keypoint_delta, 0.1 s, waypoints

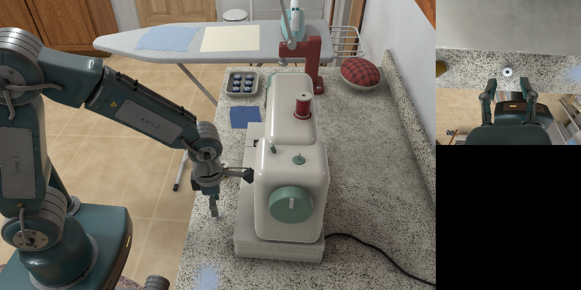R -62 684 560, 4 100 0, -3 0 -100, 40. Camera 736, -5 66 75, 100 8 0

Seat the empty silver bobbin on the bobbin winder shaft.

R502523501
